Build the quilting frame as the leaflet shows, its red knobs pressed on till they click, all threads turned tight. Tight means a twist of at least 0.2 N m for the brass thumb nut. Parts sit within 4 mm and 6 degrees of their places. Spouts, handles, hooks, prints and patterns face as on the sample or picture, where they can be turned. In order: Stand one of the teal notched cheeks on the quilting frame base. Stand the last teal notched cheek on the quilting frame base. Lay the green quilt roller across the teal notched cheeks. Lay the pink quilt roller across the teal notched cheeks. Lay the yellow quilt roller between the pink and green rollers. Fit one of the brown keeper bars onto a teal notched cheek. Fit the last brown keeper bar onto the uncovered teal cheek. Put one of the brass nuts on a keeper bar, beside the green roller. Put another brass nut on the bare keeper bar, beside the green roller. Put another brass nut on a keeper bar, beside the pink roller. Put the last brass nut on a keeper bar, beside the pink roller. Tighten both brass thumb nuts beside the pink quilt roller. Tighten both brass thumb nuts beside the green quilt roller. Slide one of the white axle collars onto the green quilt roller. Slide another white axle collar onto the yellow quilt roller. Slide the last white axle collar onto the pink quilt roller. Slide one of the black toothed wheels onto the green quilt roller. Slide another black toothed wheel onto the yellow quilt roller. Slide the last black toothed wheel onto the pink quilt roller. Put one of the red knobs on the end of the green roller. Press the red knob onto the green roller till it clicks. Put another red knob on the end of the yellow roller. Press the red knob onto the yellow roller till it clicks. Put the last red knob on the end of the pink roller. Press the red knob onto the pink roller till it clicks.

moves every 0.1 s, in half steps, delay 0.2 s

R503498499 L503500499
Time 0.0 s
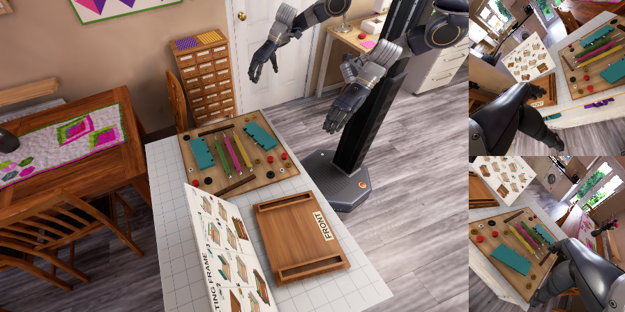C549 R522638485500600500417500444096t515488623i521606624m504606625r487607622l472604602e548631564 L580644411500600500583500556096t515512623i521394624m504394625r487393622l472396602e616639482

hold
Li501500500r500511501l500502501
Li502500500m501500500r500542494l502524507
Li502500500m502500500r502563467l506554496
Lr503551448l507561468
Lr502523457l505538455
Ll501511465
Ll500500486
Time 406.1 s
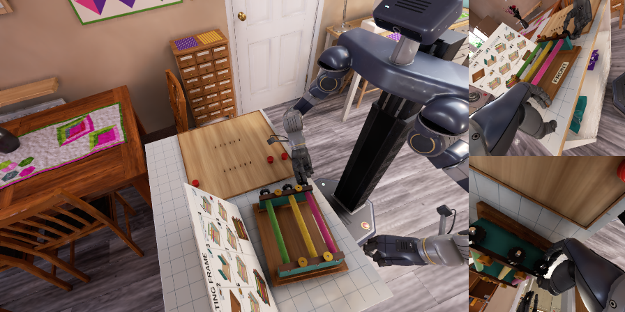C549 R550690377513502401508600503034t516522624i523573625m506567625r490543556l478542551e558703488 L592686308500600500594500465032t515477624i524430625m506430625r490460566l479461559e680666322

Rr500498507l501498506
Rr500499504l501499503
Rr500501503l500500502
Rr500500502l500500502
hold
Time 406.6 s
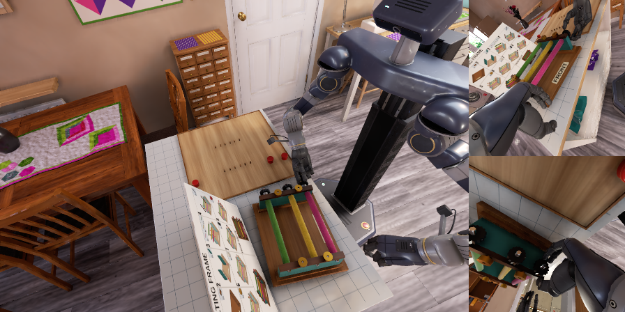C549 R550690377513502401508600503041t515519624i524575625m506574625r490541562l479539556e558703488 L592686308500600500594500465032t515477624i524430625m506430625r490460566l479461559e680666322

Rl501499502
Rr500500502l500500502
R500500504r500500502
R498500513r500499501l500500501e499498511
R497498525t500499500m500501500e509498518
R495498542
R495498551499496502500
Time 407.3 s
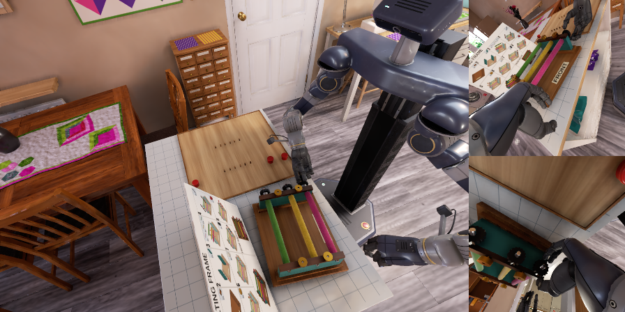C549 R550690379513502401508600503041t515519624i524575625m506574625r490540566l478539560e559703491 L592686308500600500594500465032t515477624i524430625m506430625r490460566l479461559e680666322

R492496554499488511500
R492494549497480521500
R490496539495474524500
R490496531495474524500
R490494524495474524500
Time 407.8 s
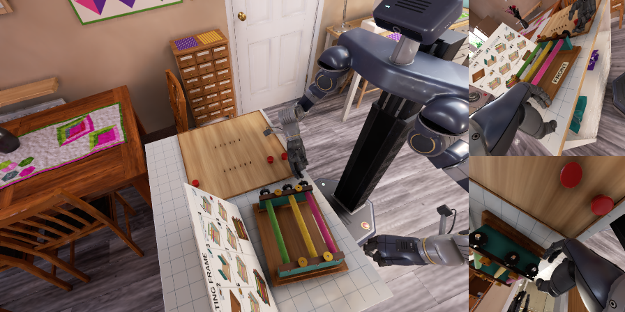C549 R548689390520502402500600502042t515518624i524575625m506575625r490540566l478539560e566703498 L592686308500600500594501465032t515477624i524430625m506430625r490460566l479461559e680666322

R493494523494474526500e480480523
R494494522494472526500e478480523
R493494519494474526500
R492494516494474526500
R492494516494474526500
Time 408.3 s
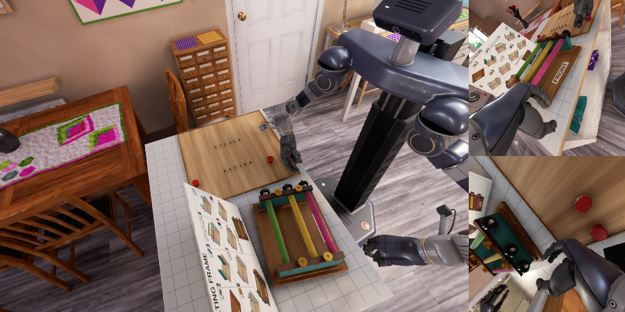C549 R546688397544505410477597494042t515518624i524575625m506575625r490540566l478539560e562698504 L592686308500600500594500465032t515477624i524430625m506430625r490460566l479461559e680666322

R495494515496474527500
R495494515496474527500
R495494515495472524500
R494494513495472524500
R496494513494474526500
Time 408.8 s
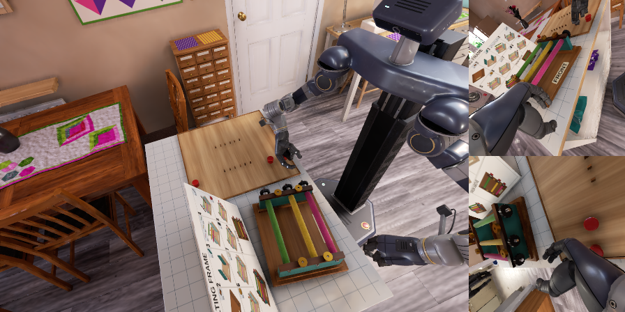C549 R545687402564516425455587480042t515518624i524575625m506575625r490540566l478539560e555693507 L592686308500600500594500465032t515477624i524430625m506430625r490460566l479461559e680666322

R496494513494474526500
R497494512494474526500
R497492512494474526500
R497492512495474524500e478478505
R497494512495474524500e478478505
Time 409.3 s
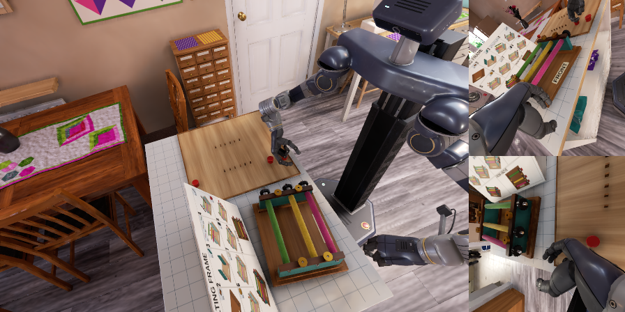C549 R544686406575528440444574464042t515518624i524575625m506575625r490540566l478539560e551690508 L592686308500600500594500465032t515477624i524430625m506430625r490460566l479461559e680666322

R497494512494474526500
R497494512494474526500
R497492510495474524500
R499492511495474524500
R498494513494474526500
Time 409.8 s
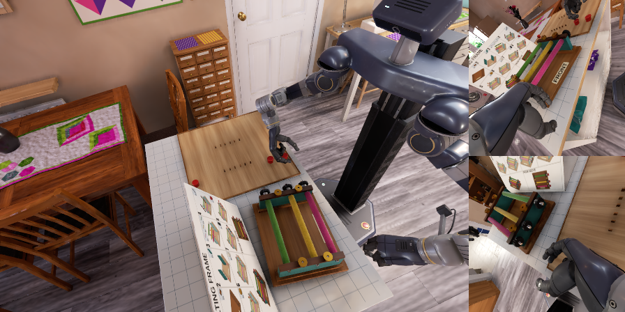C549 R543685409579545458439558446042t515518624i524575625m506575625r490540566l478539560e545685509 L592686308500600500594500465032t515477624i524430625m506430625r490460566l479461559e680666322

R498494513494474526500
R499494511494474526500
R499494511495474524500
R499494511497474525500
R499494511496474527500
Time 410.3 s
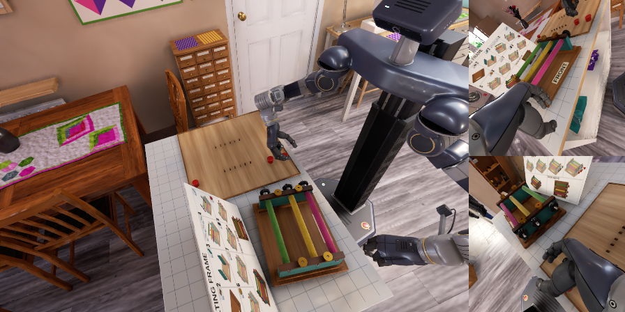C549 R542684412574562475443540428042t515518624i524575625m506575625r490540566l478539560e542682508 L592686308500600500594500465032t515477624i524430625m506430625r490460566l479461559e680666322

R501496512494472526500e489484504
R501496512495472524500
R501496512495474524500
R501496512495476524500
R501498507495486515500
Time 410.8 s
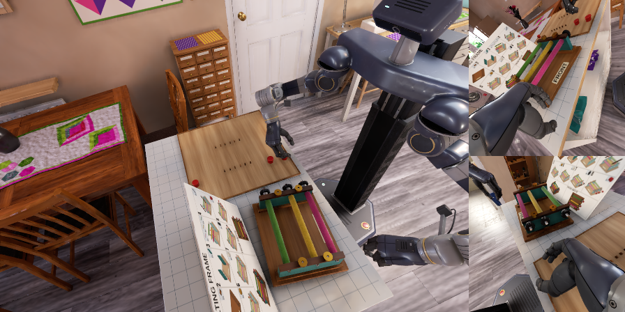C549 R541683416560579491458522412042t515518624i524575625m506575625r490540566l478539560e538677509 L592686308500600500594500465032t515477624i524430625m506430625r490460566l479461559e680666322

R501498503498496504500
hold
R501500503500500500500
hold
hold
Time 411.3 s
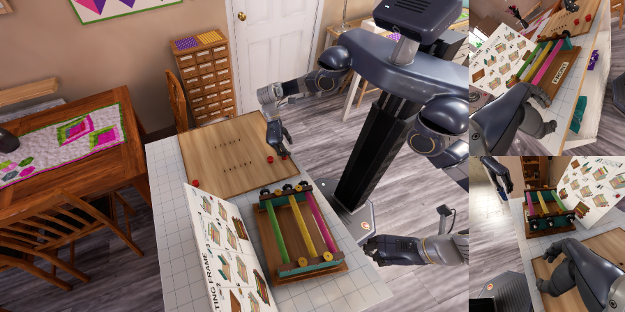C549 R540683417553584494464517408042t515518624i524575625m506575625r490540566l478539560e538677509 L592686308500600500594500465032t515477624i524430625m506430625r490460566l479461559e680666322

R502498501
hold
R501498503499494506500
R500498509497482516500
R501498512495476524500
R503498512494474526500
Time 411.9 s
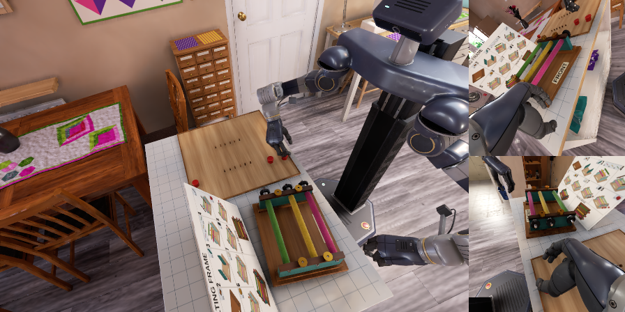C549 R540683418549587497469514406042t515518624i524575625m506575625r490540566l478539560e537676509 L592686308500600500594500465032t515477624i524430625m506430625r490460566l479461559e680666322

R502500514495474524500
R502502514495474524500
R500502513496472527500
R500502513496472527500e502494510
R502506514494474526500e509498513
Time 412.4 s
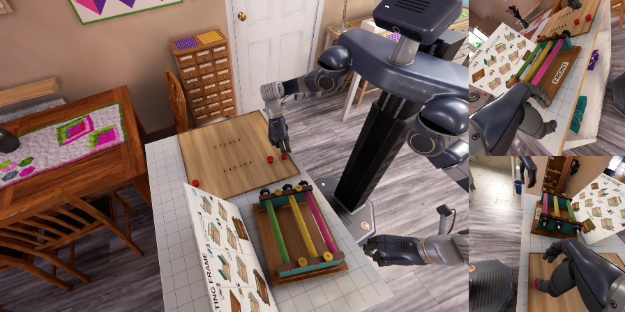C549 R540684421529596501489505401042t515518624i524575625m506575625r490540566l478539560e538676510 L592686308500600500594500465032t515477624i524430625m506430625r490460566l479461559e680666322

R503510512495474524500
R503518512496476522500
R503530512495478520500
R502534510495484515500
R502530505
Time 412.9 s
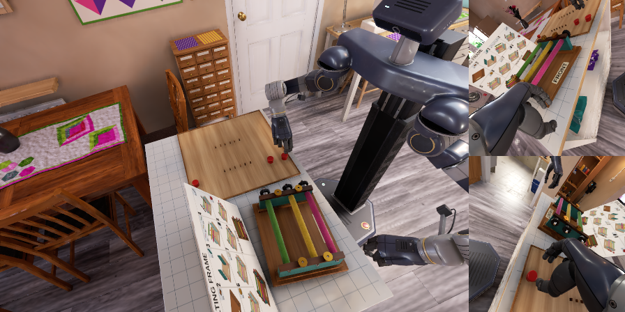C549 R539687424505600501513500401042t515518624i524575625m506575625r490540566l478539560e540677512 L592686308500600500594500465032t515477624i524430625m506430625r490460566l479461559e680666322

R501520503
hold
R502502501
hold
hold
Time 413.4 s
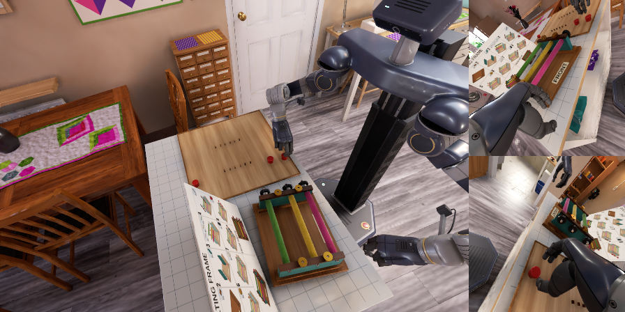C549 R539693424500600500518499402042t515518624i524575625m506575625r490540566l478539560e547682513 L592686308500600500594500465032t515477624i524430625m506430625r490460566l479461559e680666322

hold
R501506503
R501514503
R499524502
R498532504
R501532503
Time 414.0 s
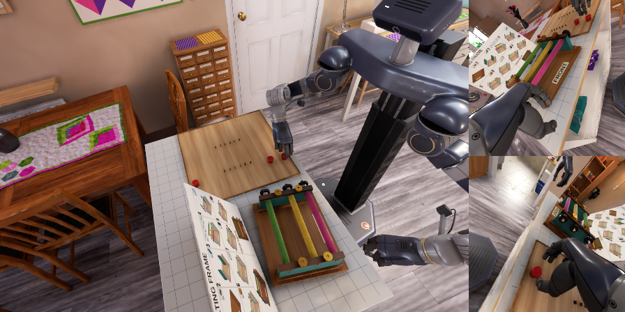C549 R539695425500600500517499402042t515518624i524575625m506575625r490540566l478539560e548683514 L592686308500600500594500465032t515477624i524430625m506430625r490460566l479461559e680666322

R502530501t500504500i500496500m500497500
R501524503502500501500t500512500i500488500m500489500
R501516503i500488500m500489500e507500503
R501508503t500509500i500494500m500494500e503498504
Rt500498500i500500499m500496500e501500503
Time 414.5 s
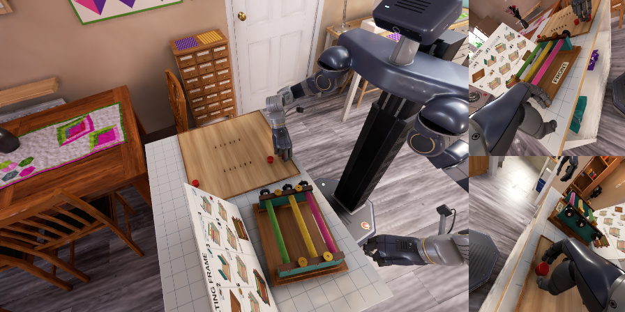C549 R538703425500600500518500402028t515525624i524567626m506569625r490540566l478539560e554688514 L592686308500600500594500465032t515477624i524430625m506430625r490460566l479461559e680666322

Rt501510497i499493498m500496498r500500499l500500499
Rt502521493i498487496m500491496r500500497l501500497
Rt503531488i498484495m500488494
Rr500500497l501501497
Ri497484495m499487495r500500497l501501497
Rm499487495
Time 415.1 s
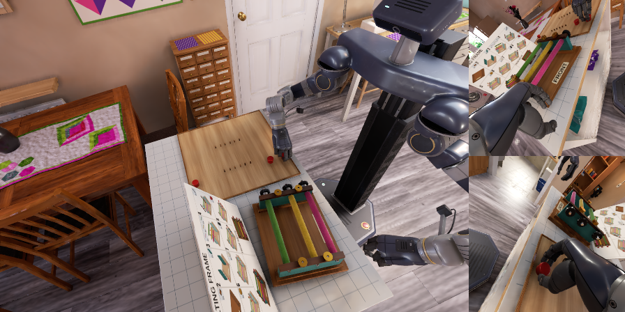C549 R538704425500600500518500402021t515528624i524564625m506564624r490540563l479539557e554687514 L592686308500600500594500465032t515477624i524430625m506430625r490460566l479461559e680666322

R502498501r500500497l500500498 Lt500496500i500503500m500504500
R500490500 L498490499504498500500t500495500i500504500m500505500
R502476501t503525491i498485495m500488495r500501497l500500498 L495480497510494498500i500504500m500505500
R504458502498504495500t502518494i499488496m500491496l500501498 L486470493515488496500t500496500i500504500m500505500
R507446503496510489500m500492497 L477460489522484495500t500496500i500504500m500505500
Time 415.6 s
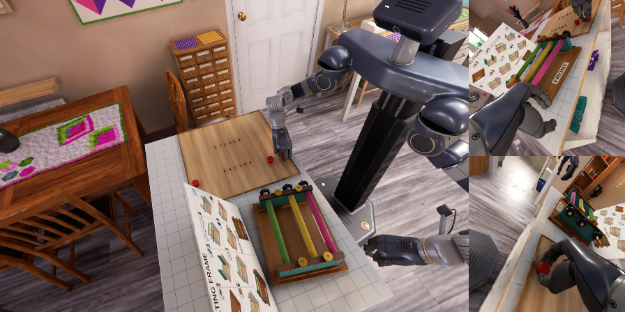C549 R538702425500600500517500402021t515529624i524565626m506565625r490540559l479540554e552686514 L592684308500600503594501466025t515473624i524433625m506434625r490460566l479461559e679665321

R509452504494516484500r499501499l500501499 L469458485529482496500i500504500m500505500
R507464503492522476500t502520494m500491497r499501499l500501499 L464460483530480497500t499496500i499504500m500505500
R505476503492524471500 L459466480529480494500t499496500i499504500m500505500e459468469
R504482502491524473500r500501499 L455470478529480494500t500496500i500504500m500506500
R503486499491526473500 L453476477529480494500t500496500i500504500m500506500
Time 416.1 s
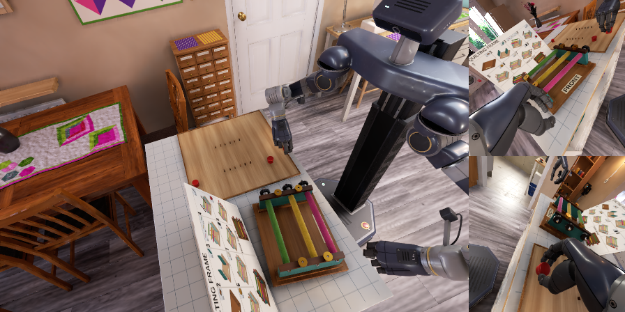C549 R540692425512599495505495400021t515528624i525564625m506565625r490541557l478541552e550685514 L585675305502597524598503480014t515469624i524438625m506440626r490460566l479461559e671660314

R501488498492526471500r500502499e521512502 L452482479529480494500t500496500i500504500m500506500
R497490496492526471500 L452486479531480495500t500496500i500505500
R495492496493526474500 L451488478530480497500t500496500i500505500
R495494496493524474500 L449494477529480496500t500496500i500505500
R494496495491524473500 L449498477529480494500t500496500i500504500e452492490
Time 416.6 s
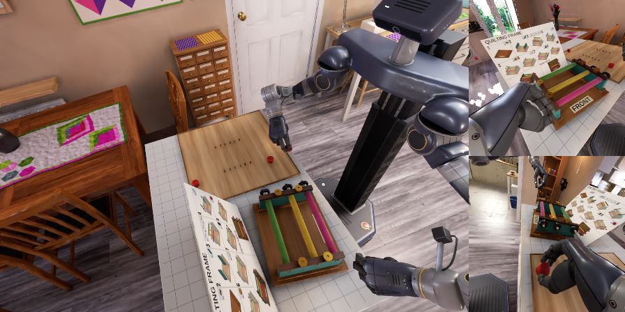C549 R541687423537591480476488404022t515528624i525564625m506564625r490543556l478542551e558690514 L570668299499584554600500502000t515462624i524445625m507449626r490460566l479461559e656654307

R490498493491526473500 L449502477529480494500t500493498i499503499m499504498r500499499e453494492
R490498493491526473500 L451504478529480494500t502483493i498508496m499508495r500500497l500500498e452498494
R489498490491524473500 L450510480529480494500t502482492i498509496m499509495l501500497e452504499
R487500489493524474500 L449514482529480496500t501491496i499504498m500504497r500500497e452504499
R487500489493526474500 L449518482529480496500t500499500i499501500m500501500r500500497l501499497
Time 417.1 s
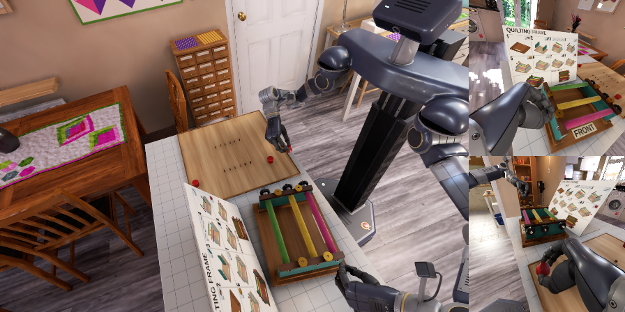C549 R539686420552576462451490413022t515528624i525564625m506564625r490543556l478542551e566696511 L555668293491565575598491519000t515457624i524450625m506451625r490460565l479461558e642653305

R486500489491526473500 L451522483529478494500r500500497
R484502488491524473500 L454526484529478494500t500498499m499501500l500500498
R482504487491524473500 L455530487531480495500r500499498l500499499
R483504485493526474500 L457534492531480495500
R481504484493526474500 L458540495529480494500t500497499m500502499r499499500
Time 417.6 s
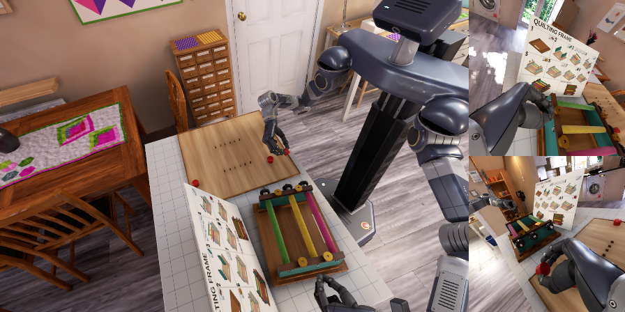C549 R535686416558560445432498426022t515528624i525564625m506564625r490543556l478542551e571700507 L542673288479545587592480532000t515458624i524449625m506450625r490460561l479460555e632656306

R479504483491526473500e519512480 L462546500529480496500
R478504481491524473500e517510479 L465550508529480496500
R478504481493524474500 L472548522525482494500
R477506478493526474500 L479540534520486496500
R476508477491526473500 L491522533510492498500l500501501
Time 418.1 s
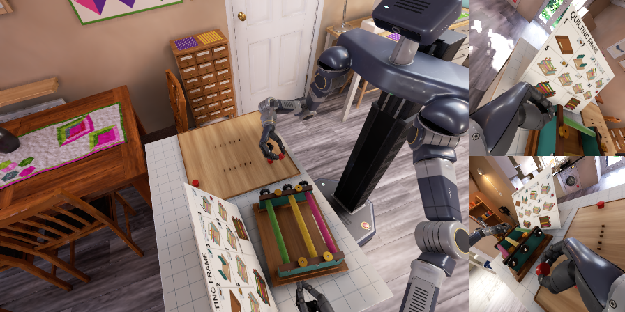C549 R529686410555538426417514446022t515528624i525564625m506564625r490543556l478542551e579705499 L529685288463517591583463541000t515458624i523449625m506450625r490459560l479459554e623665311

R474508476491526473500 L495506529
R473508473493526472500 L498498517
R472508471493524472500 L501498507500500500500
R471508468491524473500
R468508465491526473500
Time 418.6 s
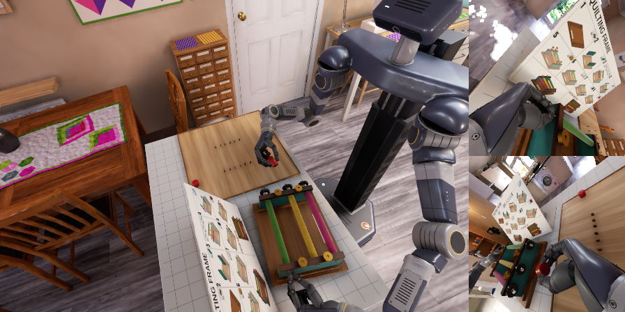C549 R521688402542519411412533465022t515528624i525564625m506564625r490543556l478542551e582709490 L526689294458512590581459543000t515458624i523449625m506450625r490459560l478460555e627670313

R468508460493526474500t503521493m500491496
R469510454493526474500t504522493i497488496
R473508447493522479500t504525491i497486495m500489495
R481506444494516484500t504528490i497484495m500488495
R492504456496510489500t503530489m500488495
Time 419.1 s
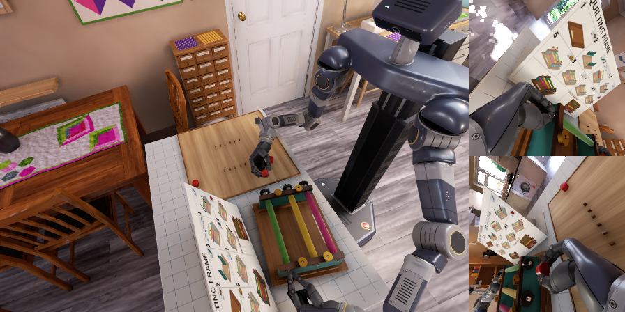C549 R512689391525504403416551481021t516528624i524564625m506564625r490543556l478542551e580710486 L526690294458512590581459543000t515458624i523449625m506450625r490459560l478460555e627671313

R502500472e475496501
R504498487t502526491i497485495m499489496
Rt502519494i498488496m499492497
Rt502518494i498489496
Rm500493497
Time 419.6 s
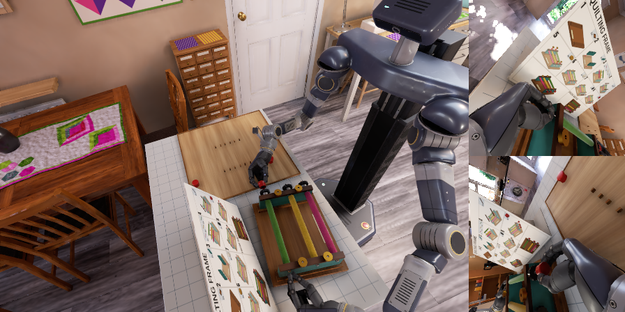C549 R509690380518500402420558485021t516528624i523564626m506564625r490543556l478542551e572708486 L526690294458512590581459542000t515458624i523449625m506450625r490459560l478460555e627671313

Rt501517495i498489497
Rt501519494i498488497m500492497
R501498503497500501500t501520494 L500498504e499494497
R502498501496500500500 L500498509
R504498495494500499500i498488496 L499498511
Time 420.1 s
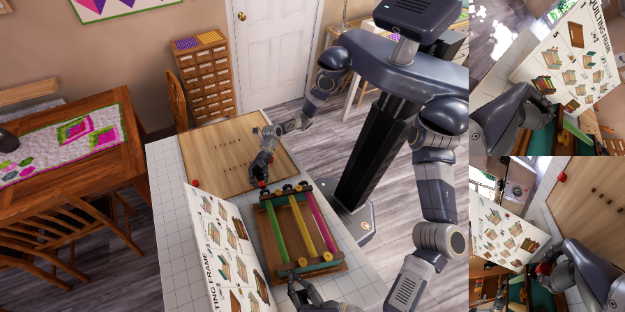C549 R509690380518499402420558485022t516528624i523565626m506564625r490543556l478542551e572709486 L526690294458512590581459542000t515458624i523449625m506450625r490459560l478460555e627670312

R505498489 L499498511
R504498487 L500498509
R504500487
R505500489
Lt501487495i498506497m500506496
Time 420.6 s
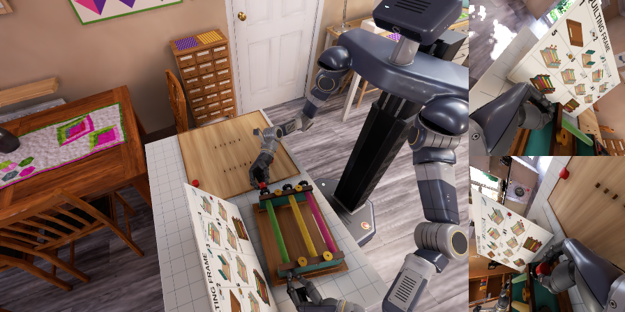C549 R510690378518496402420557483022t515528624i523564626m506564625r490543556l478542551e572709485 L526689296458512590581459543000t515458624i523449625m506450625r490459560l478460555e628671312

Lt503477490i497512495m499511494r500499499l501499499
Lt503473487i497514494m499513493r500499498l501499498
Lt503478490i497511495m499513494r500499497
Lt502485493i496508496m501508496l500499498
Rt501511497i499494498m500496498 Lt503479489i494508496m499511494r500499498
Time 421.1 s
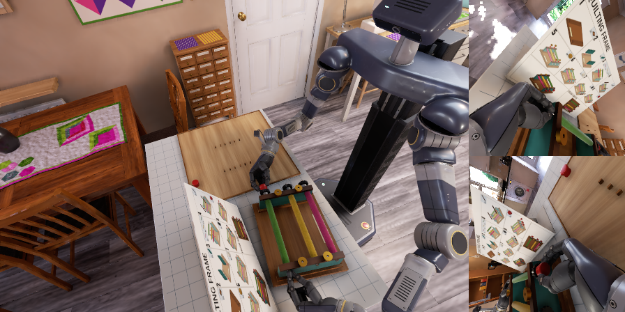C549 R510690376518496402420557484022t515528624i523564626m506564625r490543556l478542551e571709485 L526690296459512590581459542000t516452622i526453624m505455623r490458559l479459554e628671312

Rt500499500i500499500m500499500 Lt503478488i495512494
Rt500498500i500501500m500501500
Rt500497500i500503500m500503500 Lt502483492i498512495m499508495r500500501
Rt500497500i500504500m500504500 Lt501489495i500511496m499506497r500501502l501501501
Lt500494498i500508497m500503499r500501503l501501502
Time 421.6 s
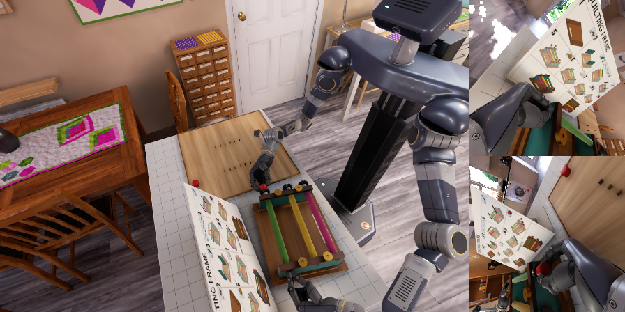C549 R510690376518496402420557484025t515526624i523565626m506565625r490543556l478542551e571709485 L526689296458512590581459542000t516452622i521447626m506455624r490458557l478458552e628671312

Rt500499500i500503500r500499501l500499501 Lt500499500i500504498m500501500r500501503l501501503
Ri500501500r500499502l500499504 Lr500500503
R499498506r500498506l500499503 Lr500500502l500501502
R497498514r500499504l501499505 Lr500500502
R495500520t500505500i500494499m500496500r500498508l501499506 Li498504499l500501501
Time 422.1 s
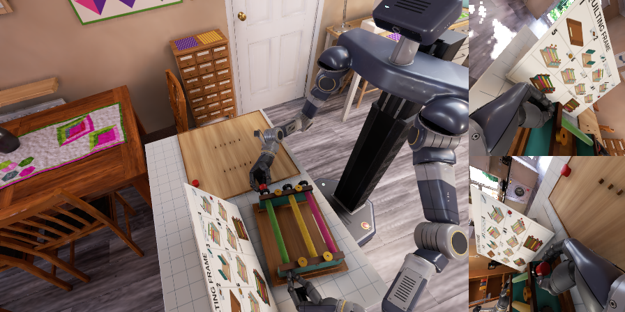C549 R510690376518496402420557483032t515523624i523570626m506569625r490542557l478541552e571709485 L526690296458512590581459542000t516453623i524448625m506455624r490459561l479460555e628671312

R497500521
R497500516i500494500m501496500
Rt500504500i500496500m501496500r500500501
R500498504i500496500m500496500 Lt499502501i499503499m501496501
Rt500504500i500495500m500495500 Lt499502500m500499500r500500499l500499500
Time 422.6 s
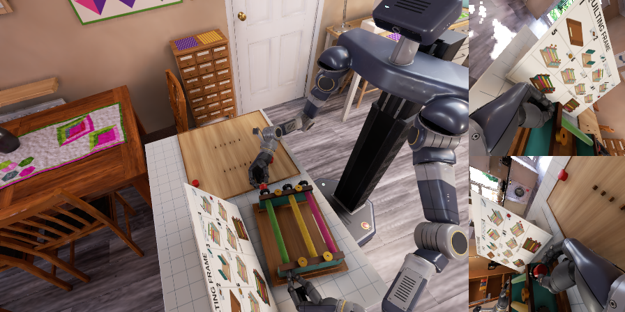C549 R509690380518496402420557484022t515528624i523564625m506565625r490540566l479539560e573709485 L526690296458512590581459542000t516453623i524448626m505455624r490459563l478461557e628671312

Rt499504500i500496500m500495500 Ll500499499
Rt499504500i500495500m500495500 Li500503499m499500501r500500498
Rt500504500i500495500m500495500 Lt500502500m500496501
Rt500504500i500495500m500495500 Li500502499m500496501l501500499
R502500501t500504500i500495500m500495500 L500498504t500502500
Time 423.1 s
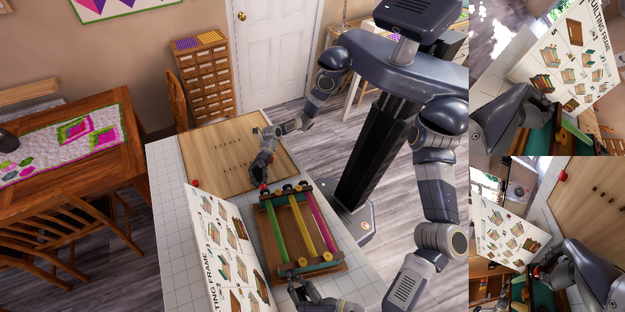C549 R509690380518496402420557484009t515534624i524557625m506557625r490540566l479539560e573709485 L526690296458512590581459543000t516454622i525448626m505455624r490459561l478460556e628671312

R504500495t500504500i500496500m500495500 L498498508m499500501
R506500492t500504500m500497500 L497498514
R508500488t500504500 L497500521i499501500
R512498484t500502500i500499500 L493502528t501498499i498504499m500502500
R515500478t502519493i498491496m499492496r500500498l500500498 L491502533t501497499i498505498r500500501l500500501
